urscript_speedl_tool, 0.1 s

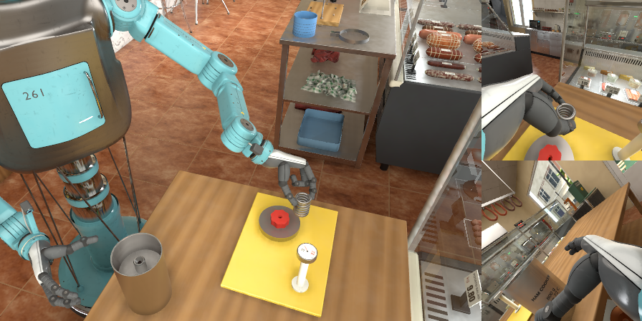R -324 681 422, 100 3 2, 2 0 -100, 96, tips 15 -23 117, 21 116 117, 4 117 118. L 158 658 603, 31 69 -65, -90 0 -43, 21, tips 15 -22 124, 16 -71 125, 7 -44 65. Base. Camera 799, 0 67 75, 100 -1 0

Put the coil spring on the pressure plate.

speedl(in_tool([0.000, 0.000, 0.000, 0.00, 0.00, 0.00]), a=5) # right
rq_move(0) # right
set_thumb([0.000, 0.000, 0.000]) # right
set_index([0.000, 0.000, 0.000]) # right
set_middle([0.000, 0.000, 0.000]) # right
speedl(in_tool([0.060, 0.230, -0.046, -0.26, 0.00, 0.27]), a=5) # left
rq_move(240) # left
set_thumb([0.000, 0.000, 0.000]) # left
set_index([0.000, 0.000, 0.000]) # left
set_middle([0.000, 0.000, 0.000]) # left
set_base([0.000, 0.000, 0.00])
